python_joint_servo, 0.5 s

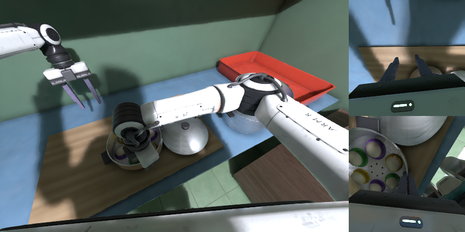R joints 82 -1 -93 102 -99 88 -20, 305 81 41, 0 0 -100, -83 -55 0, 4. L joints 104 35 -120 48 120 -92 38, 560 350 123, -18 -10 -98, 50 -87 0, 57. Torso joints 391. Base. Head -4 50. Camera 147 -5 495, 64 -4 -77, -7 -100 0
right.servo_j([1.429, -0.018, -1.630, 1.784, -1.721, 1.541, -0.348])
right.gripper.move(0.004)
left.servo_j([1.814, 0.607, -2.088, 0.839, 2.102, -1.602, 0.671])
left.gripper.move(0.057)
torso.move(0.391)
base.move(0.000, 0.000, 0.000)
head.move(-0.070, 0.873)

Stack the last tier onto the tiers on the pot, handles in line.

right.servo_j([1.451, -0.016, -1.606, 1.792, -1.694, 1.561, -0.350])
right.gripper.move(0.000)
left.servo_j([1.816, 0.608, -2.088, 0.842, 2.102, -1.601, 0.673])
